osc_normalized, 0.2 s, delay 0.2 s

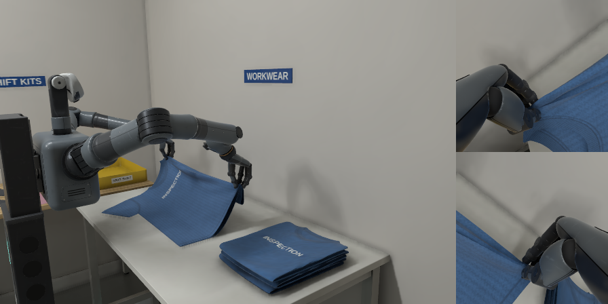R 616 -300 980, 0 -1 -100, 100 -1 0, 4, tips 16 31 124, 24 50 125, 6 52 126, -13 48 121. L 611 327 980, -1 -1 -100, -100 0 1, 1, tips 19 -41 122, 25 -59 125, 6 -57 125, -13 -51 121. Base. Camera -221 -1450 1405, 55 81 -20, 82 -57 -3

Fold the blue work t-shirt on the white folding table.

[-0.007, 0.000, 0.117, 0.000, 0.000, 0.000, 1.00, 0.000, 0.000, 0.000, 0.000, 0.000, 0.000, 0.000, 0.000, 0.000, 0.000, 0.000, 0.000, 0.002, 0.000, 0.118, 0.000, 0.000, 0.000, 1.00, 0.000, 0.000, 0.000, 0.000, 0.000, 0.000, 0.000, 0.000, 0.000, 0.000, 0.000, 0.000, 0.000, 0.000, 0.000]
